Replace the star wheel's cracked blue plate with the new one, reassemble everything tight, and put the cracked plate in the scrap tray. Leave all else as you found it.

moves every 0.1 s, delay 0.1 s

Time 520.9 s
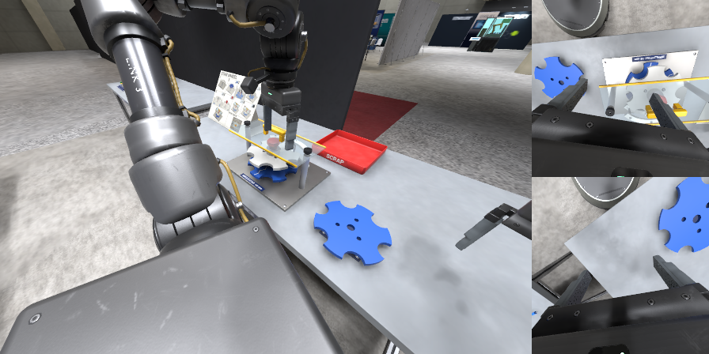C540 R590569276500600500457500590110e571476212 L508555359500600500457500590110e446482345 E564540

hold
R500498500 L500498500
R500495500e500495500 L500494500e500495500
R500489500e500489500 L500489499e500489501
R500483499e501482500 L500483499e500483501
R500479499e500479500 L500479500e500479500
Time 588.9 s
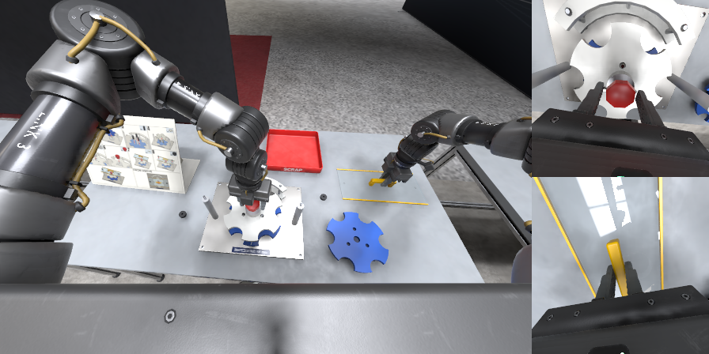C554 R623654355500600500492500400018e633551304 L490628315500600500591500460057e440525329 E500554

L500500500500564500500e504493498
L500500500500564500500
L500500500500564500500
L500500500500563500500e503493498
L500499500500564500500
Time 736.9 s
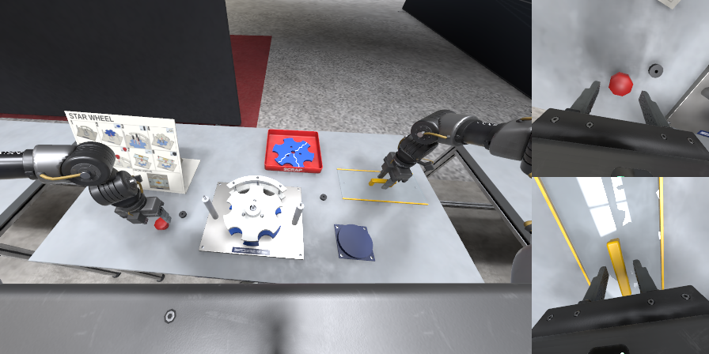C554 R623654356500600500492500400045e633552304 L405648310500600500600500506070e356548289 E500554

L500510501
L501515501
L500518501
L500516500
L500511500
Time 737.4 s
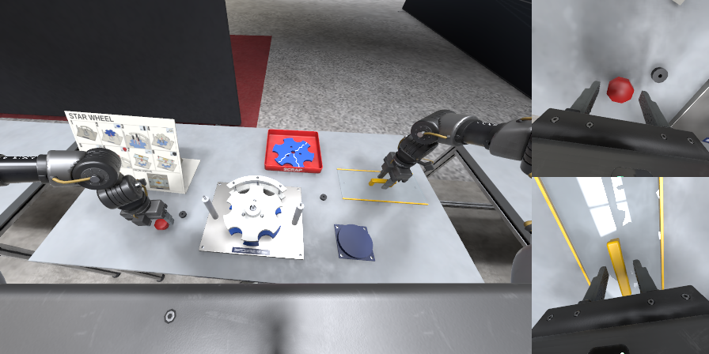C554 R623654355500600500492500400045e633552304 L405655310500600499600500506070e357552291 E500554

L500506500
L500504499
L500502499
hold
hold
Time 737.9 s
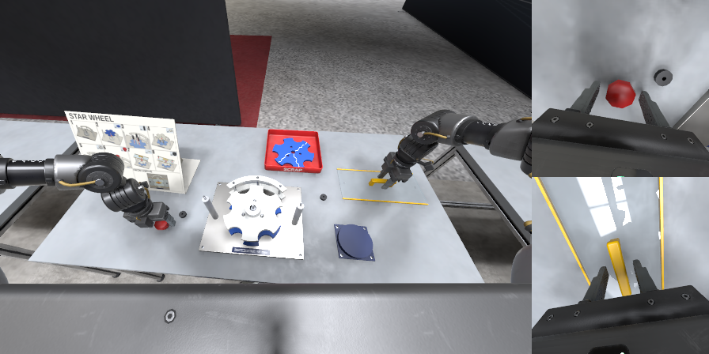C554 R623654356500600500492500400045e633552304 L405657310500600500600500506070e358553291 E500554

L500500500500500500460
L500500500500500500460
L500500500500500500460
L500499500500500500460
L500499500500500500460
L500500500500500500490
L500499500500500500490
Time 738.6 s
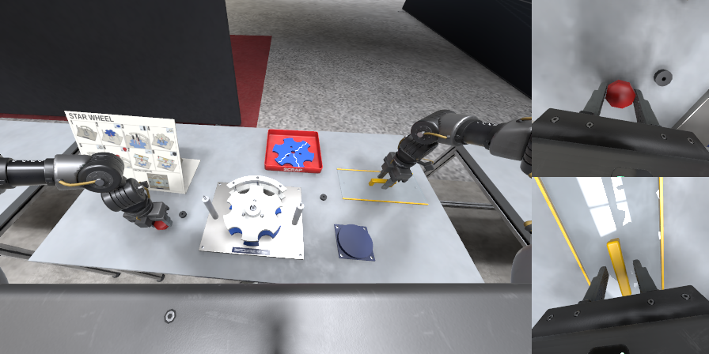C554 R623654355500600500492500400045e633552304 L405657310500600500600500506046e358553291 E500554

L500494500500500500490
L500487500
L501474500
Re500500501 L503462501e498476498
L507453503e501469501
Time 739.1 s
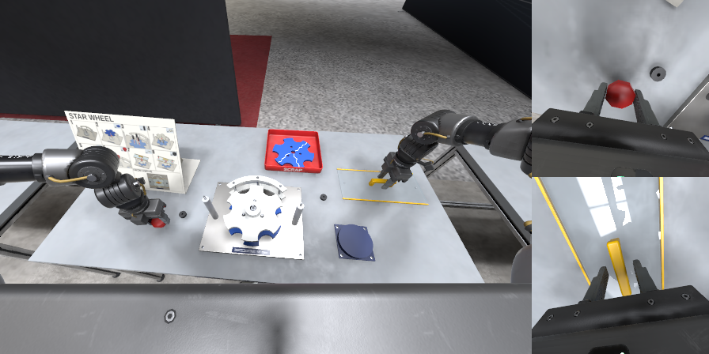C554 R623654355500600500492500400045e633552304 L405647310501600500600499506046e357548289 E500554

L511448505
L518449507
L524452510
L532457512e525466524
L539462514e535459529
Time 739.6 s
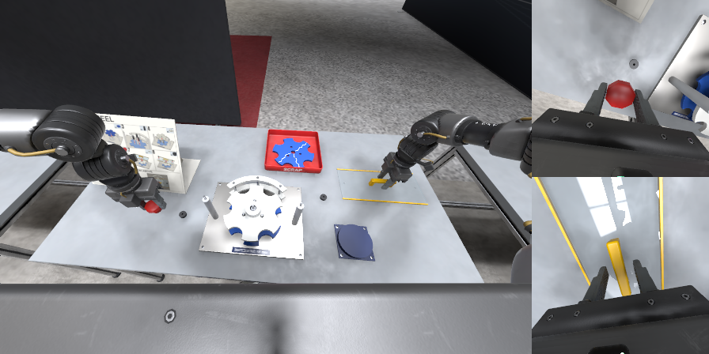C554 R624654356500600500492500400045e633552304 L415622314500600500600500506046e363531295 E500554

L545469514e540462531
L549475512500500500500e544470531
L552481510e546479531
L553486508e549483530
L554490506
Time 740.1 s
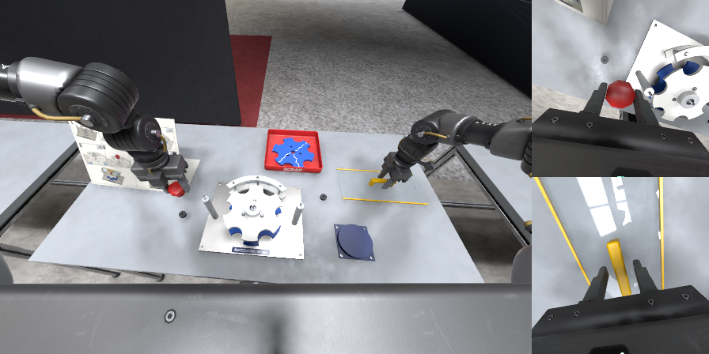C554 R623654356500600500492500400045e633552304 L440610320500600500600500506046e385517311 E500554

L556494503
L556496500
L556499497
L555502494e557497516
L555505492
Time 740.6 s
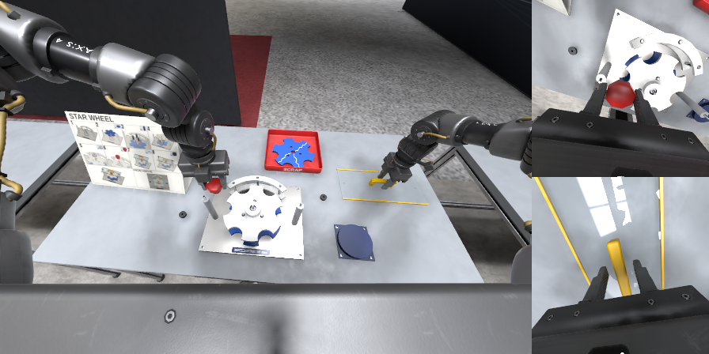C554 R623654355500600500492500400045e633552304 L469609320500600500600500506046e413514323 E500554

L550510490
L545516489
L533521491
L521523494
L510519497
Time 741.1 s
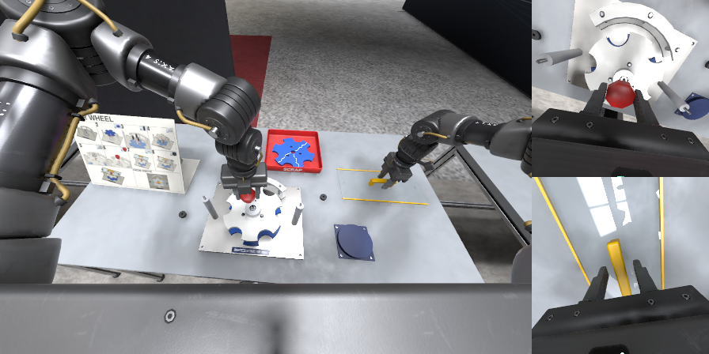C554 R623654355500600500492500400045e632552304 L488617316500600500600500506046e435521328 E500554

L503514498
L500509499
L500505499
L500502500
hold
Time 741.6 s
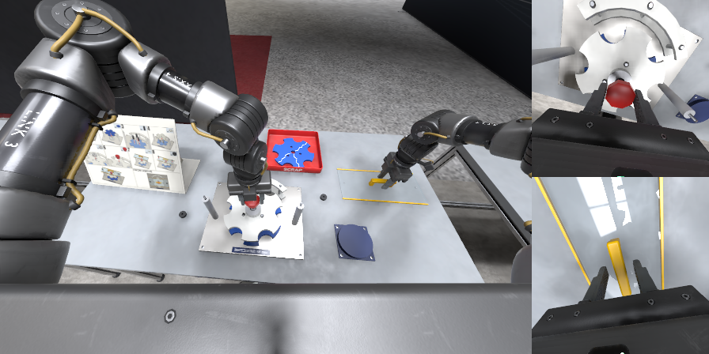C554 R623654356500600500492500400045e633552304 L490622315500600500600500506046e437525329 E500554

hold
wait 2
L500501500
L500503500
L500505499
L500506499
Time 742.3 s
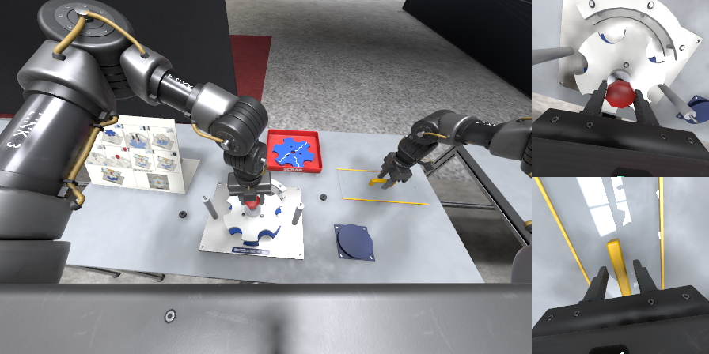C554 R623654356500600500492500400045e633552304 L490623315500600500600500506046e437526329 E500554

L500505500
L500505500
L500505500
L500505500
L500505500
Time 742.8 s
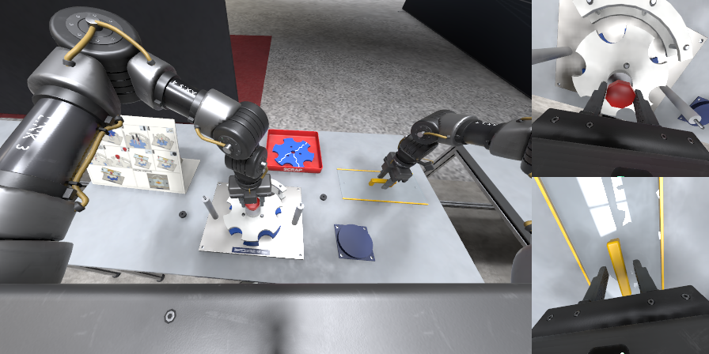C554 R623654356500600500492500400045e633552304 L490626315500600500600500506046e438528330 E500554

L500504500
hold
hold
L500501500500524500500e502495499
L500501500500548500500
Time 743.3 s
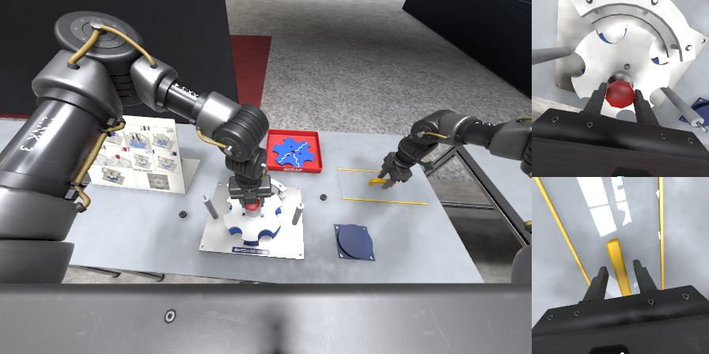C554 R623654356500600500492500400045e633552304 L490627315500600500600500496046e438528330 E500554

L500501500500560500500
L500501500500561500500
L500501500500561500500e502493499
L500501500500561500500
L500501500500561500500
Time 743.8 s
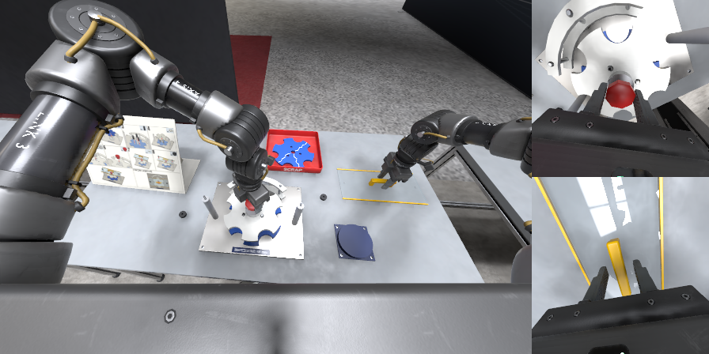C554 R623654356500600500492500400045e633552304 L490627315500600500545500411046e440525329 E500554

L500501500500561500500e504494498
L500501500500561500500
L500501500500561500500
L500501501500561500500e503494498
L500501501500560500500
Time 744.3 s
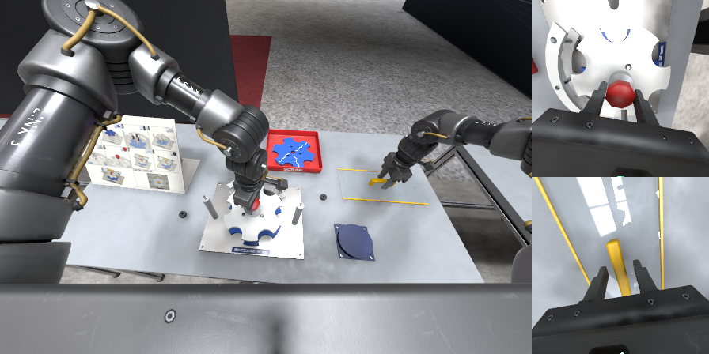C554 R623654356500600500492500400045e633552304 L490627315500600500442500418046e442522328 E500554

L500501501500560500500
L500501501500561500500e504493498
L500501501500561500500
L500501501500557500500
L500501501500537500500
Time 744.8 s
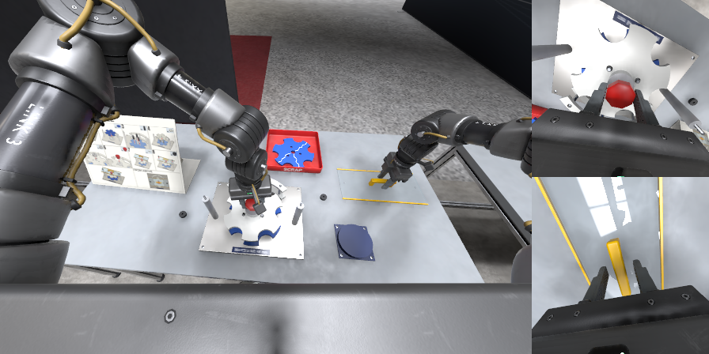C554 R623654356500600500492500400045e633552304 L490627315500600500400500509046e443519327 E500554

L500501501500515500500
hold
hold
L500500500500500500500
hold
hold
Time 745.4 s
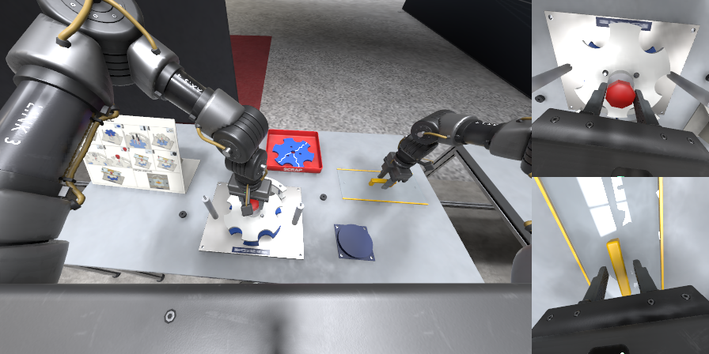C554 R623654356500600500492500400045e633552304 L490627315500600500403500523046e443518327 E500554

hold
L500500500500500500511
hold
hold
hold
L500500500500498500500
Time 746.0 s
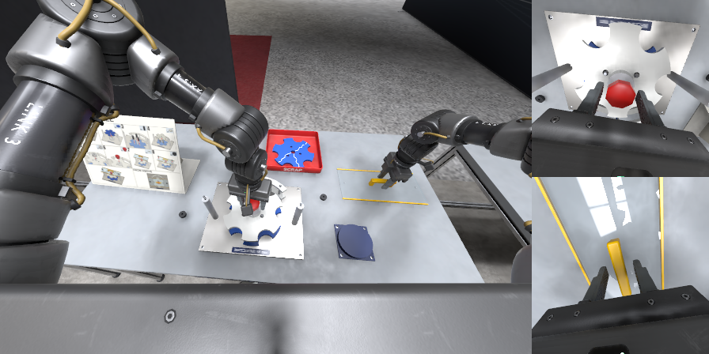C554 R623654355500600500492500400045e633552304 L490627315500600500403500523057e443518327 E500554

L500500500500479500500
L500501500500456500500
L500501501500441500500
L500500501500437500500e497505502
L500500500500437500500
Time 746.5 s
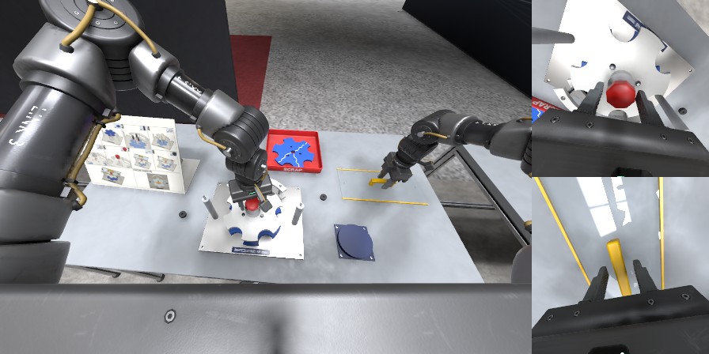C554 R623654355500600500492500400045e633552304 L490627315500600500412500452057e442521328 E500554

L500500499500436500500
L500500500500435500500
L499499500500436500500e497505501
L500500500500436500500
L500500500500437500500
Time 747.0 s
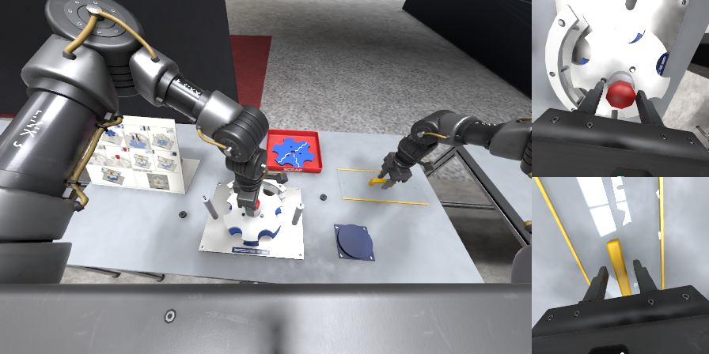C554 R623654355500600500492500400045e633552304 L490627315500600500506500400057e440524329 E500554

L500500500500437500500
L499499500500437500500e497504501
L499500499500437500500
L500500499500437500500
L500500499500436500500
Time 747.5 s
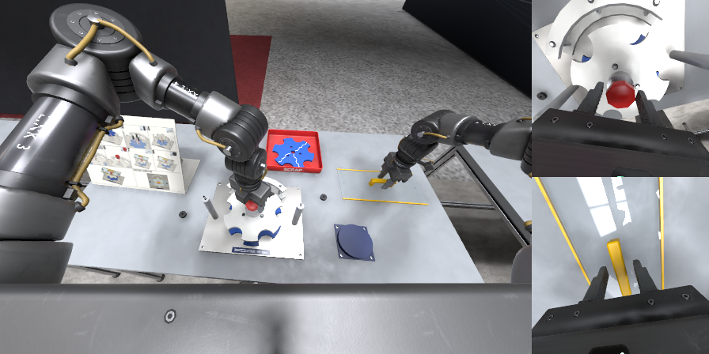C554 R623654356500600500492500400045e633552304 L490627315500600500592500461057e438528330 E500554

L500499501500436501500e499503501
L500500500500437501500
L500500500500437500500
L500500499500436500500
L499500500500437500500e500504500
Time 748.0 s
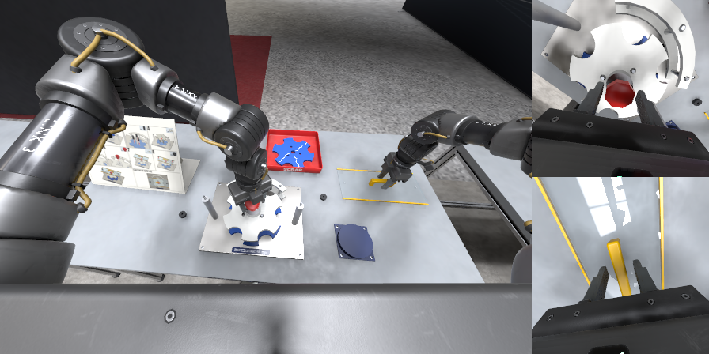C554 R623654356500600500492500400045e633552304 L490627315500600500575500567057e437531330 E500554

L500500500500437500500
L500500500500437500500
L500500500500437500500e502496499
L500500500500436500500e505491498
L500499500500436500500
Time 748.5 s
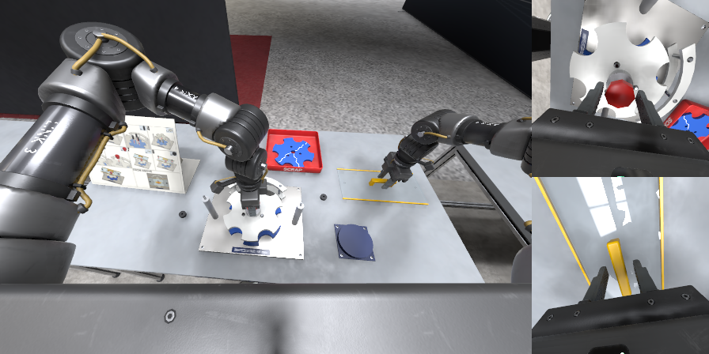C554 R623654355500600500492500400045e633552304 L490627315500600500473500596057e438530330 E500554

L500499499500438500500
L499500500500457500500
L499500500500480500500
L500500500
hold
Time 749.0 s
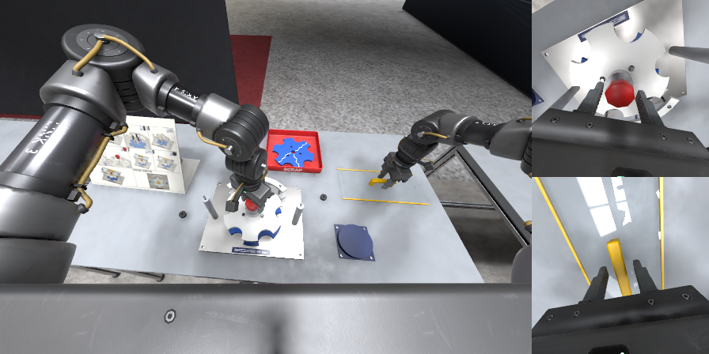C554 R623654355500600500492500400045e633552304 L490627315500600500422500562057e437532330 E500554

hold
L500500500500501500460
L500500500500500500460
L499500500500500500460
L500500500500500500460
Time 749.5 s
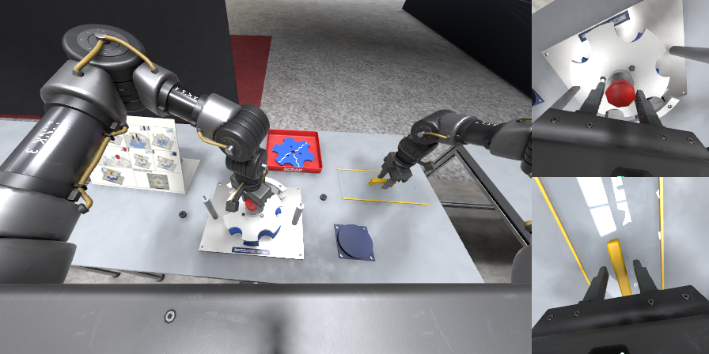C554 R623654355500600500492500400045e633552304 L490627315500600500422500563047e437532330 E500554

L500500500500500500490
L500500500500500500490
L500500500500509500490
L500500500500532500500e502494499
L500500500500553500500
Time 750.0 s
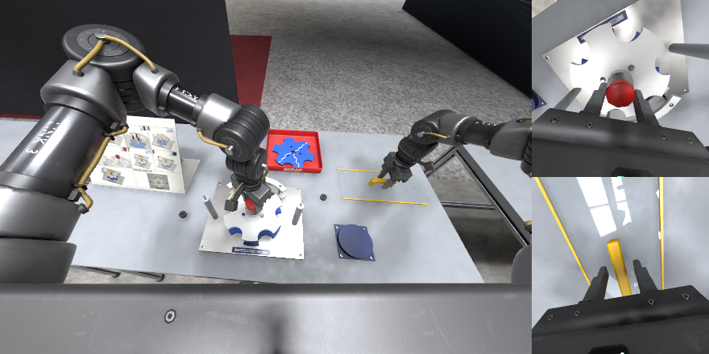C554 R623654356500600500492500400045e633552304 L490627315500600500435500576046e437532330 E500554

L499500500500562500500
L499500500500564500500e501494499
L499500500500563500500
L499500500500563500500
L499500501500564500500e503492498
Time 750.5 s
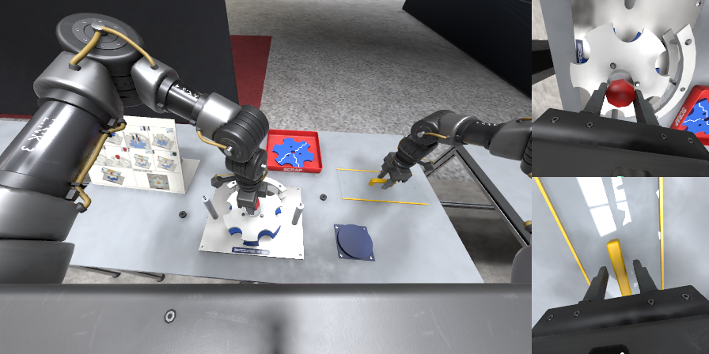C554 R623654356500600500492500400045e633552304 L490627315500600500538500592046e438529330 E500554

L499500501500564500500
L499500501500564500500
L499500501500563500500e503493498
L500500501500564500500
L500500502500563500500
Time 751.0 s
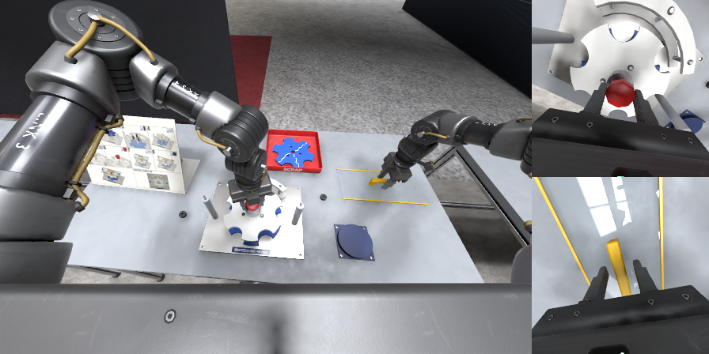C554 R623654356500600500492500400045e633552304 L490627315500600500600500505046e440525329 E500554

L500500502500564500500e503493498
L500500502500563500500
L501500502500564500500
L501500501500564500500e504492498
L501500501500564500500
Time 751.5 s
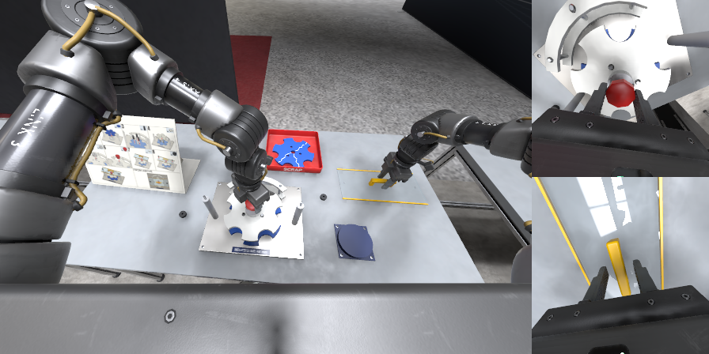C554 R623654356500600500492500400045e633552304 L490627315500600500548500412046e441522328 E500554

L501500501500564500500
L501500501500563500500e505493497
L501500501500563500500
L501500500500564500500
L501500500500564500500e505493498
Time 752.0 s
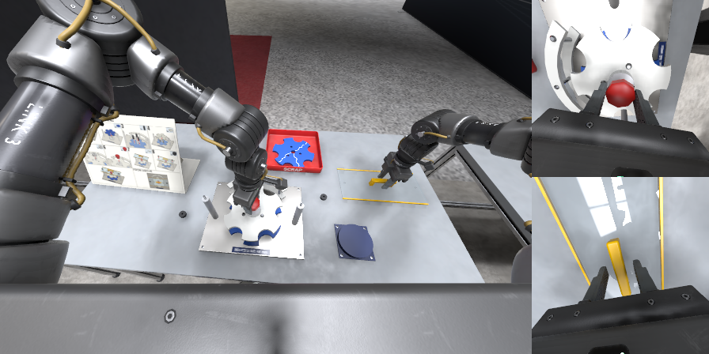C554 R623654356500600500492500400045e633551304 L489627315500600500442500419046e443519327 E500554

L501500500500563500500
L501500500500563500500
L501500500500563500500e505493497
L501500500500554500500
L500500499500532500500
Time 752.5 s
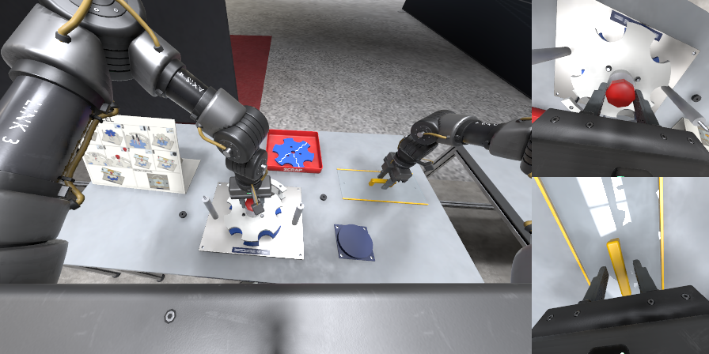C554 R623654356500600500492500400045e633552304 L490627315500600500401500513046e446515326 E500554

hold
hold
hold
L500500499500500500511
hold
hold
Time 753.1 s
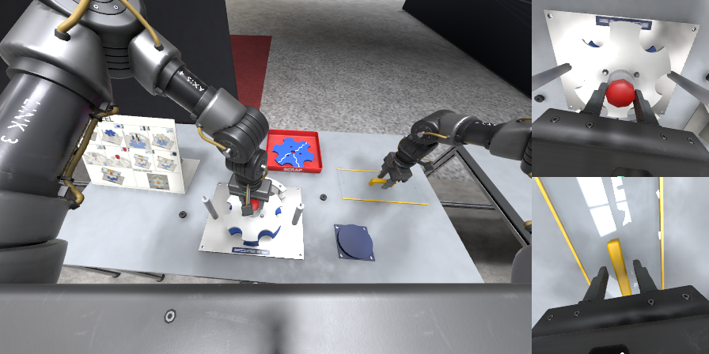C554 R623654355500600500492500400045e633552304 L490627315500600500403500523057e446515325 E500554

hold
L500500501500490500500
L500500501500467500500
L499500500500447500500e496504502
L500500499500439500500
